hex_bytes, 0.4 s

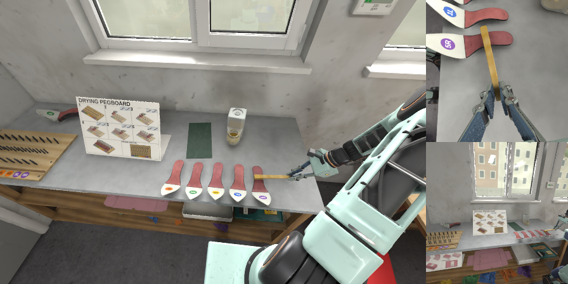R 366 710 412, -47 87 13, 0 -15 99, 13. Base. Head 6 49. Camera 759, 0 75 66, 100 0 0

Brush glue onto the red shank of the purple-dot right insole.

7FE6FC81F6E57ED77AF02800800800800800
